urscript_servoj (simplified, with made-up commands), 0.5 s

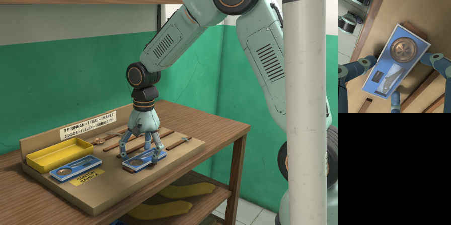R joints -3 15 110 -1 44 4, 427 19 53, 0 -1 -100, 100 0 0, 83, tips 0 -41 147, 46 28 147, -46 28 147. Torso joints 164. Base. Camera -170 662 515, 58 -74 -35, -78 -63 3
servoj([-0.0471, 0.2651, 1.9238, -0.0232, 0.7593, 0.0647])
rq_move(105)
set_thumb([0.000, -0.041, 0.147])
set_index([0.046, 0.028, 0.147])
set_middle([-0.046, 0.028, 0.147])
set_torso([0.164])
set_base([0.000, 0.000, 0.0000])

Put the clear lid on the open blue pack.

servoj([-0.0471, 0.2429, 1.9199, -0.0229, 0.7855, 0.0641])
rq_move(93)
set_thumb([0.000, -0.045, 0.147])
set_index([0.049, 0.030, 0.147])
set_middle([-0.049, 0.030, 0.147])
set_base([0.000, 0.000, 0.0002])
